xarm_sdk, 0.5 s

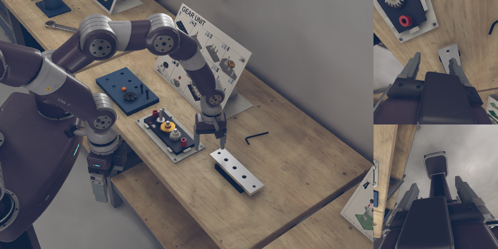R 286 -26 337, 0 0 -100, 0 -100 0, 94. L 448 398 87, -1 0 -100, 95 31 -1, 74. Base. Camera 659 -737 1256, -18 71 -68, 97 25 0
right.set_servo_cartesian([285.5, -26.0, 336.8, 179.9, 0.1, 0.0])
right.set_gripper_position(850)
left.set_servo_cartesian([447.7, 397.7, 87.2, -179.7, -0.1, 108.4])
left.set_gripper_position(671)
base.move(0.0, 0.0, 0.0)

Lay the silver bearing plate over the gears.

right.set_servo_cartesian([285.8, -25.7, 336.7, 179.9, 0.1, 0.0])
left.set_servo_cartesian([515.5, 371.3, 87.9, -179.7, -0.3, 130.2])
base.move(-0.1, -0.1, 0.0)
